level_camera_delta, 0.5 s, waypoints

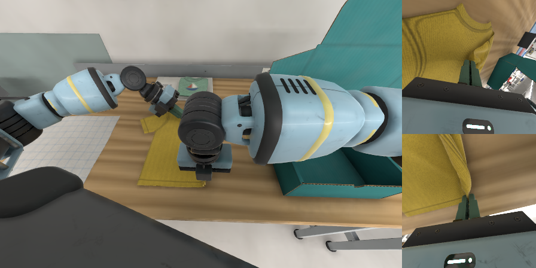R 13 362 156, 5 100 0, 100 -5 -7, 4. L -62 367 393, 70 71 -5, 71 -70 -5, 2. Base. Head 20 50. Camera 401, 0 77 64, 100 0 0

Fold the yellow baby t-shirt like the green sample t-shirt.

R475484501500500491499 L495502501500500498498 B500500500
